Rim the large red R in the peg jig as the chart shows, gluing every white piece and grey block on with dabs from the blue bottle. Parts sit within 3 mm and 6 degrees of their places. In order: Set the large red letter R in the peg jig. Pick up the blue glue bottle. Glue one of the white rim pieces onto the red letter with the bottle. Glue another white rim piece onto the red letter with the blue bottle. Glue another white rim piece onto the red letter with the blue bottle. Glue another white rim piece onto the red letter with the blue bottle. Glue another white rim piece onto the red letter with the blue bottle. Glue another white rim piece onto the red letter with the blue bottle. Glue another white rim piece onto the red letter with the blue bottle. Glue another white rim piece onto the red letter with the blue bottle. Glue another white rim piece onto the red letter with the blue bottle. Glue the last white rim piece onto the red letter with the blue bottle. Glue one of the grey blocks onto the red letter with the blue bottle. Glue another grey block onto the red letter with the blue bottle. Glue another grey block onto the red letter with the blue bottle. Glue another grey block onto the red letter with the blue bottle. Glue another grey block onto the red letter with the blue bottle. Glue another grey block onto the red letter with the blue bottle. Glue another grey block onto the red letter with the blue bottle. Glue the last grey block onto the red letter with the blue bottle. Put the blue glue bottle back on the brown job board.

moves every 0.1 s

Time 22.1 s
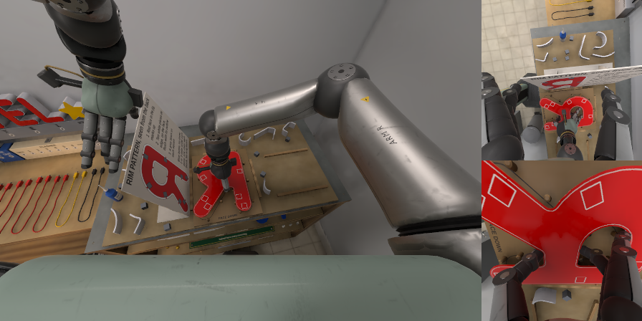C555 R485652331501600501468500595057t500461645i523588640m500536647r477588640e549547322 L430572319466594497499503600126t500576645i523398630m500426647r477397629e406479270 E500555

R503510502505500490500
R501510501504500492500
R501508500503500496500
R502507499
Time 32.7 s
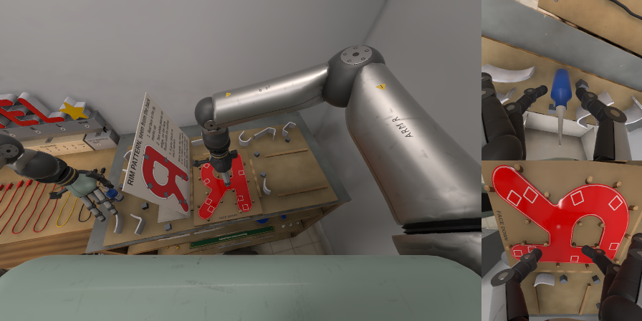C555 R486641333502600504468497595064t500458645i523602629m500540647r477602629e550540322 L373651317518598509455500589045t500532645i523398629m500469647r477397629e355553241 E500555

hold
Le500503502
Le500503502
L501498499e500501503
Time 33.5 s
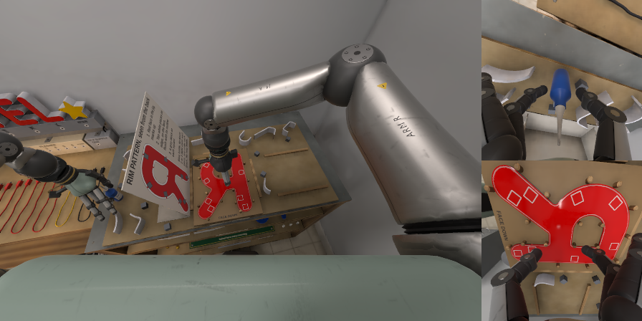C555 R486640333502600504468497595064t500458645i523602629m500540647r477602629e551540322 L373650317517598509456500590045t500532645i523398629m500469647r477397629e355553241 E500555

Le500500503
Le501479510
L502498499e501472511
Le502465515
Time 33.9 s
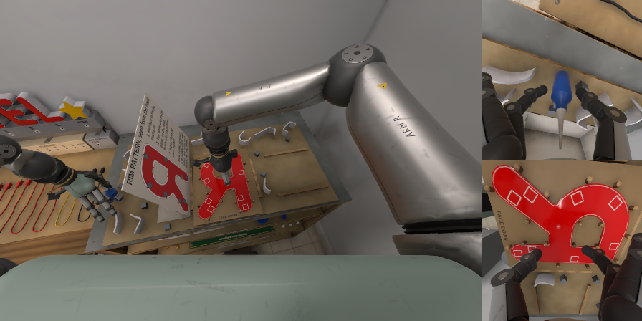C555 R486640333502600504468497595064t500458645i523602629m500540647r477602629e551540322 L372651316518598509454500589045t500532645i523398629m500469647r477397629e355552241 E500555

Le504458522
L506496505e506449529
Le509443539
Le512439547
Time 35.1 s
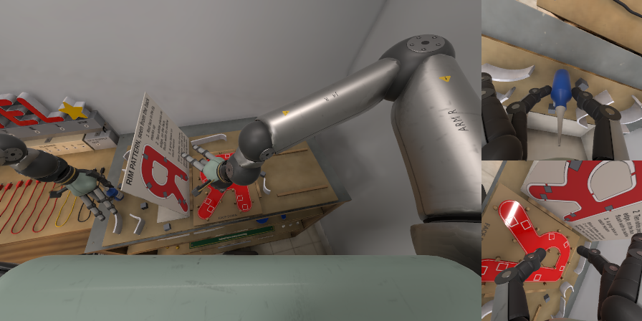C555 R473621318446575538443434549048t500466645i523602630m500531646r477602630e573536321 L373650317518598509455500589030t500524645i523398629m500477647r477397629e358532251 E500555

R485477480525485515500m500497500 Lt500495498i500503503m500508497r500502502
R489482486520489511500t500501500m500501500 L500497499t500493497i500506505m500512496r500506505
R494488491514494507500 L502494499i500506505r500507506
R496491493511496506500m500501500 L502492499t500492498i500506505m500512497r500506505
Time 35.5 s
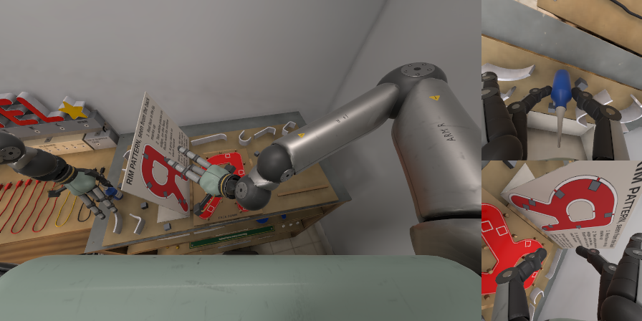C555 R468613313431555547449417521047t500466645i523602630m500531647r477603629e580547321 L373649317518598509455500589028t500524644i523403634m500478646r477402634e358531251 E500555

R495492491510496506500t500501500 L501491498i500506505r500506505
R495491491511496505500 L500490498i500507505m500512496r500506505
R494491491511496505500e509535494 L500491498t500492498i500506504m500513496r500507505
R494491493511496505500e505543493 L501492498
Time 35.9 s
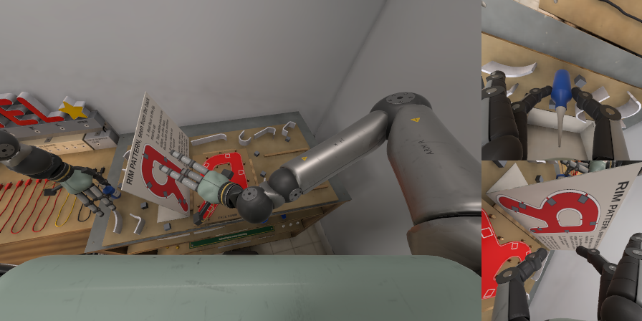C555 R465610310425543550454411506047t500467645i523602630m500531647r477603629e585560319 L373646317518598509455500589028t500524645i523410639m500478646r477410639e359529250 E500555

R495490494511496505500e502547491 L501491498i500505503
R495489493512497505500e493549490 L501489499i500505503r500502501
R495488492514498506500e486550489 L501487499
R494488492515498506500e483546488 L501485499i500504502r500502501
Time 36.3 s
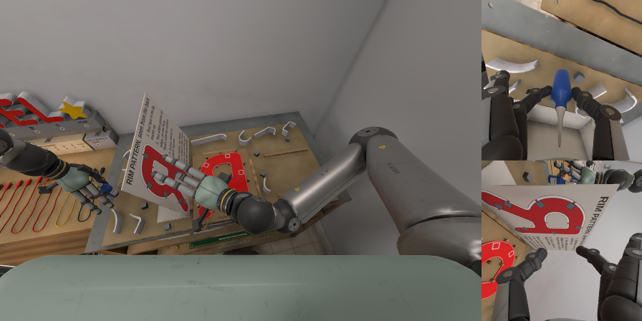C555 R463606307420528553460409488047t500467645i523602630m500531647r477603629e583580315 L373641317518598509455500589028t500524645i523415642m500478646r477412641e360526249 E500555

R494488493515498506500e485538487 L501485498r500503502
R495488493515499506500e488531488 L501485498
R495487491515498506500 L501484499i500503501r500503502
R493479488524499508500e490536480 L506474499498501497500r500501500
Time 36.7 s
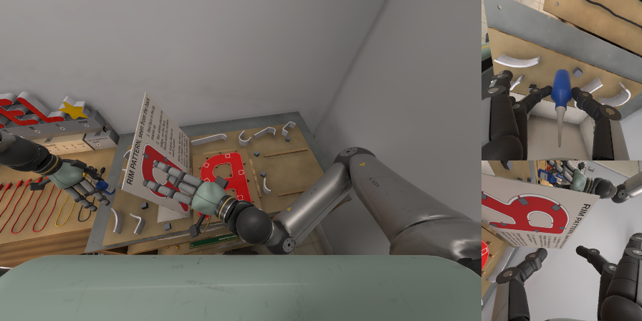C555 R460600304417509554468412465047t500467645i523602630m500531647r477603629e578594310 L373635317518598508455501589028t500524645i523419644m500478646r477415643e361522248 E500555

R491469484535501510500e493553465 L512462499497503493500i500503501
R493461483541505511500e496553458 L520454499495505489500i500503501
R496457485543508510500e495540463 L528450499493506484500r500503501
R499462489536509508500e493522477 L533450499492507481500
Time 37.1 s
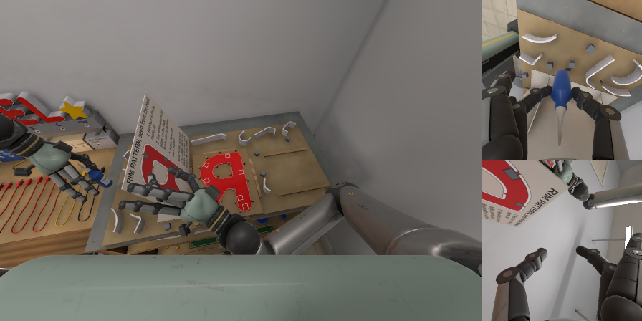C555 R457582298423465553473442423047t500467645i523602630m500531647r477603629e576614295 L383614317537593498464516592028t500524645i523422645m500478646r477417643e364513248 E500555

R501470493527508506500 L535449500492508478500r500505502
R501482496515505504500 L536451500492508478500r500504502
R501492498506502502500 L537450500493508477500
L537450499493507477500
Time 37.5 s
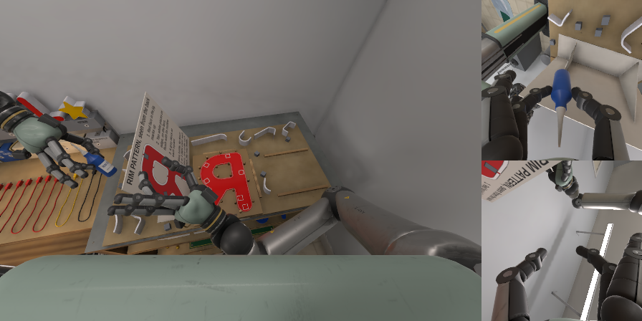C555 R457576297428452550471456415047t500467645i523602630m500531647r477603629e573616292 L398593317564575483483535592028t500524645i523422645m500478646r477421645e369507253 E500555

L539449498494507476500
L542454496494507474500
L546460493494507472500
L548471489494506471500
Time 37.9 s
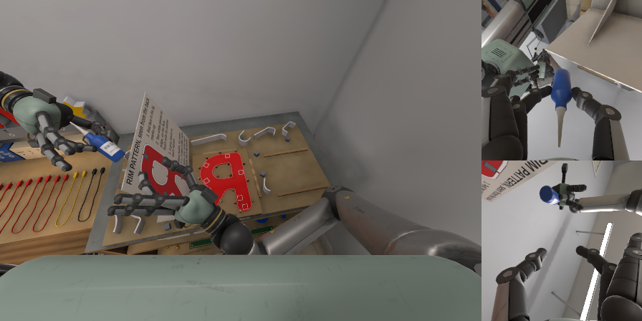C555 R457576297428452550471456415047t500467645i523602630m500531647r477603629e573616292 L417573315584544469509545589028t500524645i523422645m500478646r477422645e368509257 E500555

L549482485494505470500
L543490484495504474500
L533496485496502480500
L522499490498500488500
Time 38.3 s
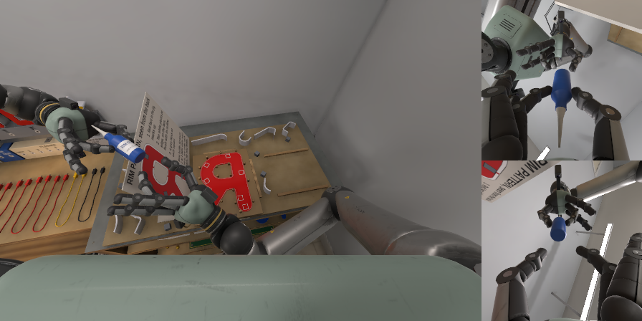C555 R457576297428452550471456415047t500467645i523602630m500531647r477603629e573616292 L433569309592512462529544585028t500524645i523422645m500478646r477422645e358538252 E500555

L511500495499499494500
L504500498500499498500
hold
hold
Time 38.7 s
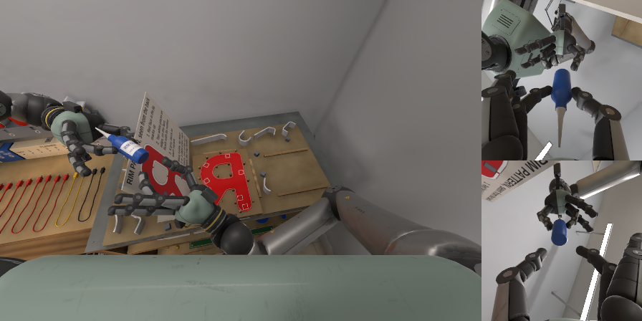C555 R457576297428452550471456415047t500467645i523602630m500531647r477603629e573616292 L434569308592509463530543585028t500524645i523422645m500478646r477422645e356543250 E500555

hold
hold
L501499497
hold
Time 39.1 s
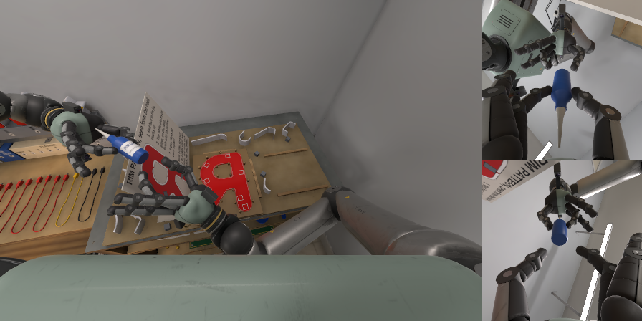C555 R457576297428452550471456415047t500467645i523602630m500531647r477603629e573616292 L434569308592509463530543585028t500524645i523422645m500478646r477422645e356543249 E500555

hold
hold
B500500505
B500500519
B500500536
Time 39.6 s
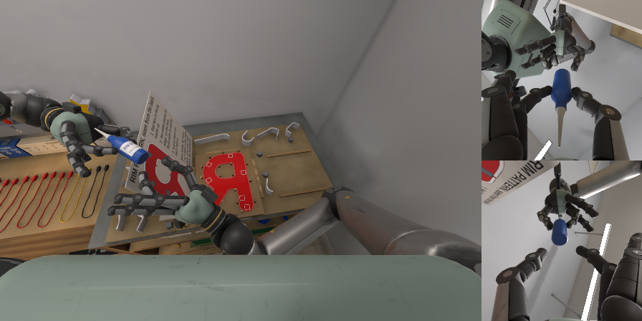C555 R457576297428452550471456415047t500467645i523602630m500531647r477603629e574616291 L434569308592509463530544585028t500524645i523422645m500478646r477422645e356543251 E500555

B500500545
B500500542
B500500528
L503499499
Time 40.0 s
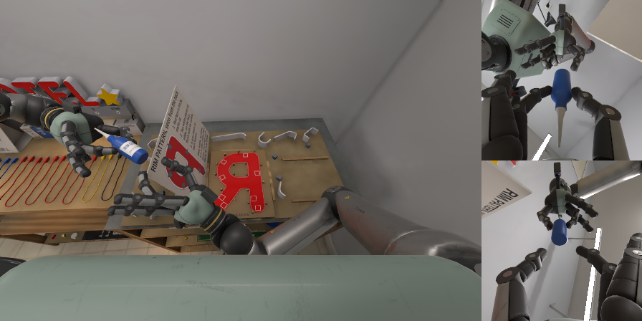C555 R457576297428452550471456415047t500467645i523602630m500531647r477603629e574616293 L434569308592509463530543585028t500524645i523422645m500478646r477422645e357543250 E500555

hold
hold
hold
hold
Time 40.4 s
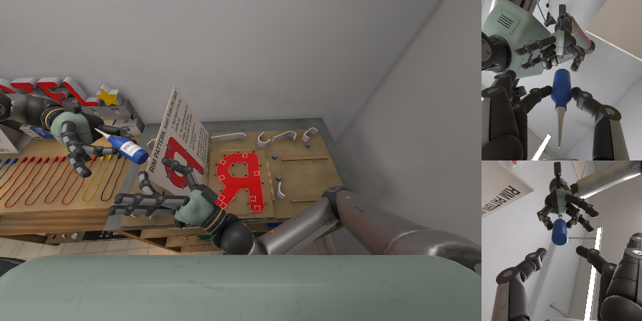C555 R457576297428452550471456415047t500467645i523602630m500531647r477603629e573616292 L434569308592509463530544585028t500524645i523422645m500478646r477422645e356543249 E500555

R490496506501500500500
R482492514501500501500
R479491516501500501500
R482493512
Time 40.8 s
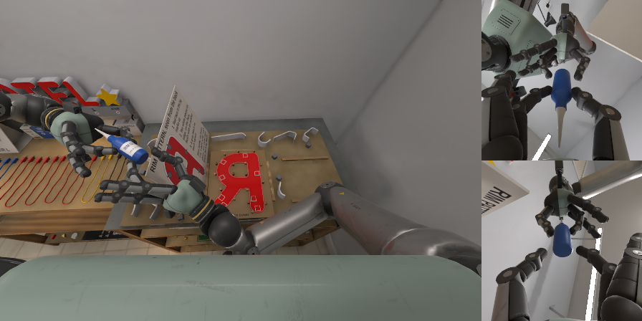C555 R449574302428451549471457415047t500467645i523602630m500531647r477603629e568615295 L434569308592509463530544585028t500524645i523422645m500478646r477422645e356543249 E500555

R490495505
R498497500
hold
hold
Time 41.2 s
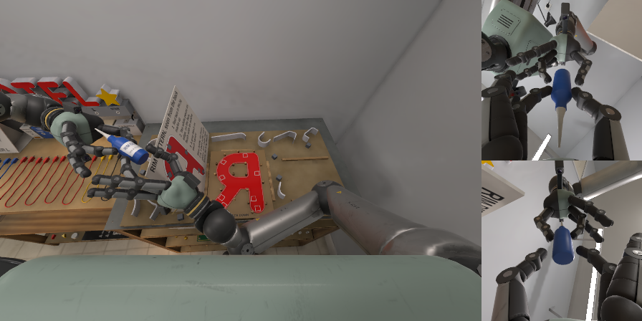C555 R448573303428451549471457414047t500467645i523602630m500531647r477603629e565614296 L434569308592509463530543585028t500524645i523422645m500478646r477422645e356543249 E500555

hold
hold
R502501498t500503500m500497500
R503501496t500505500m500495500
Rm500495500
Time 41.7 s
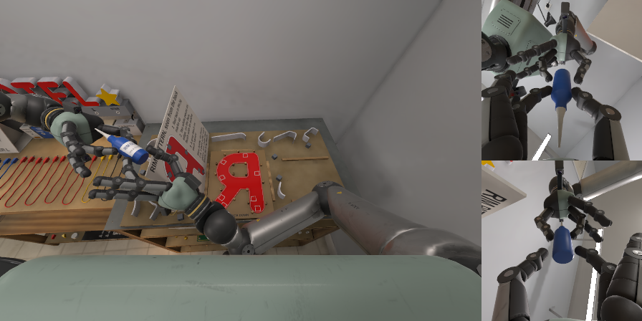C555 R448573303428451549471457415041t500470645i523602630m500528647r477603629e566615295 L434569308592509463530544585028t500524645i523422645m500478646r477422645e356543249 E500555

Rt500505500m500495500
Rt500505500m500495500
Rt500505500m500495500
Rt500505500m500500499
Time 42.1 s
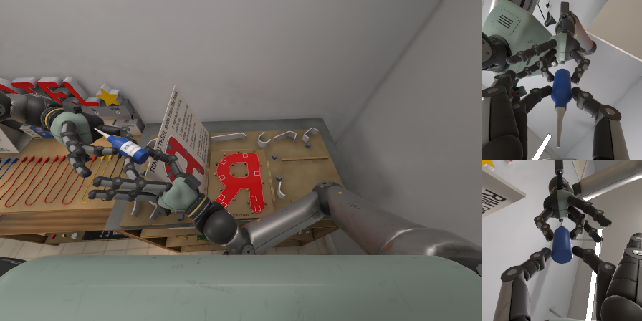C555 R448573303428451549471457415032t500475645i523602630m500524647r477603629e566615295 L434569308592509463530543585028t500524645i523422645m500478646r477422645e356543249 E500555

Rt500505500m500501500
Rt500501500m500497499
Rt500503499i500499500m500490498r500497502
Rt500505498i500496503m500485496r500494505
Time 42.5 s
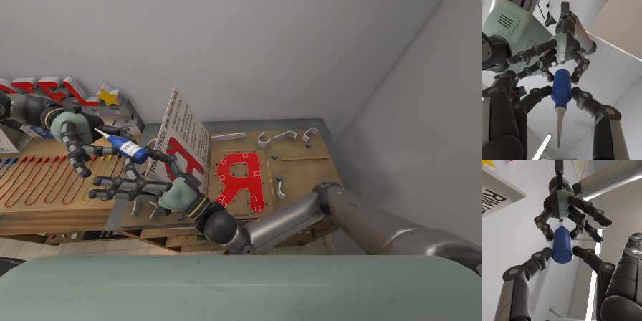C555 R448573303428451549471457415030t500476645i523600632m500524646r477601630e566615295 L434569308592509463530543585028t500524645i523422645m500478646r477422645e356543249 E500555

Rt500507497i500493506m500485495r500494505
R501500499t500508498i500494505m500486496r500494505 Lt500496499m500506498
Ri500496503r500494505e499497504 Lt500499500m500499500
Ri500496503r500493505 Lt500501500
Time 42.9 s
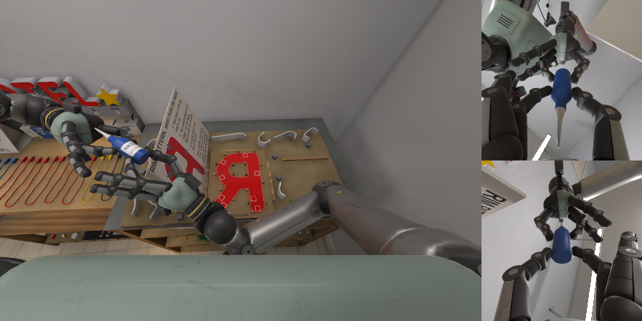C555 R448573303428451549471457414029t500477645i523592638m500523646r477594636e565614296 L434569308592509463530543585030t500524645i523422645m500477646r477422645e356543249 E500555

Rr500493504 L500499499m500499500
Rt500508497i500497502r500493504 Lt500501500
Rr500493504 Lt500501500m500499500
Rr500493504 L496498500t500505500i500498499m500495500r500498499
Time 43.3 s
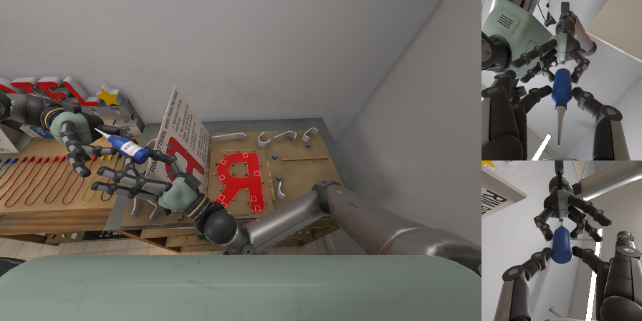C555 R448573303428451549471457415029t500476645i523589640m500523646r477586641e565614296 L434569308592509463530544585032t500526645i523422645m500476647r477422645e356543249 E500555

Rr500493504 L487498504t500508500i500488494m500493500r500487493
L476497509t500508500i500483491r500486492
Ri500499501r500496502 L468496512t500504500i500486492r500486492
L467495512i500488491r500487491
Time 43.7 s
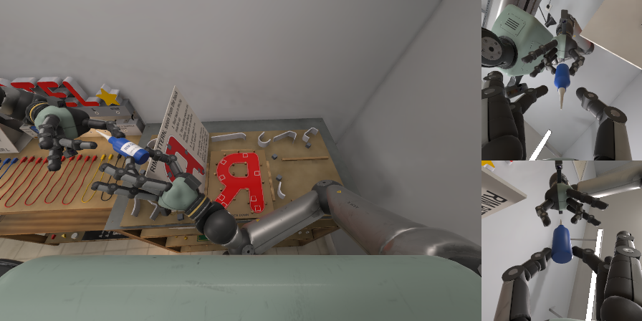C555 R448573303428451549471457415029t500476644i523589640m500523646r477579645e565614296 L422568313593509463530543585046t500533645i523406637m500470647r477406637e359533254 E500555

L473495509i500492493r500490492
Ri500500499r500498500 L484496505i500493494
L494498501i500495496r500496496
Lr500497498
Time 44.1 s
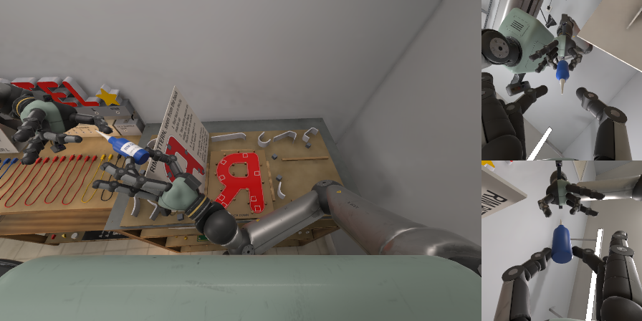C555 R448573303428451549471457415029t500476644i523585643m500523646r477577645e565614296 L416567315592509463530543585046t500533645i523398630m500469647r477402633e362524258 E500555

hold
Lr500496496
hold
Lr500498498
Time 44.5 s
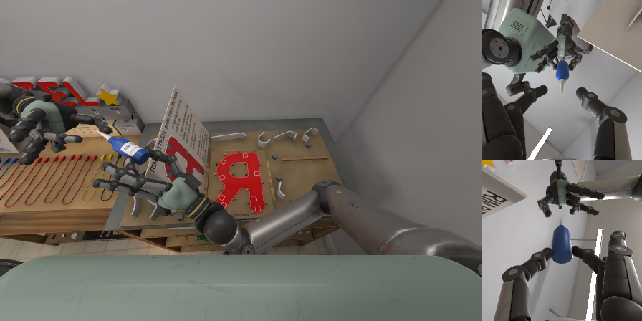C555 R448573303428451549471457415029t500476644i523584643m500523646r477577645e565614296 L416567315592509463530543585046t500533645i523397629m500469647r477398629e362524259 E500555

L502499499
hold
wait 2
B500500505
B500500519
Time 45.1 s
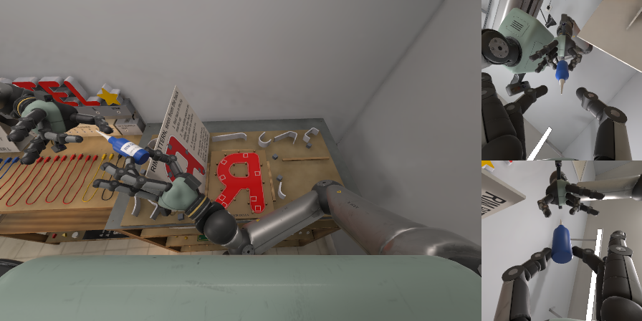C555 R448573303428451549471457415029t500476644i523584643m500523646r477577645e566614295 L416567315592509463530544585046t500533645i523397629m500469647r477397629e362524259 E500555

B500500537
L500499497 B500500547
B500500545
B500500531
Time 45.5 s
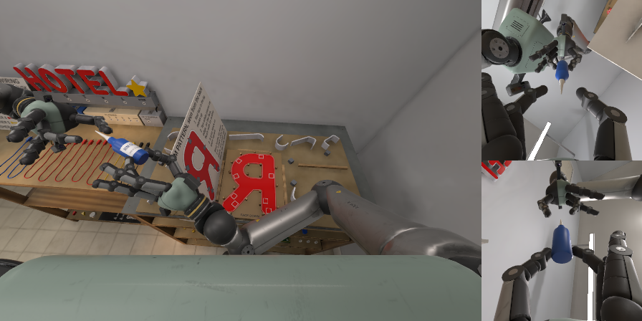C555 R448573303428451549471457414029t500476644i523584643m500523646r477577645e567614296 L416567315592509463530543585046t500533645i523397629m500469647r477397629e363524261 E500555

B500500514
hold
hold
hold
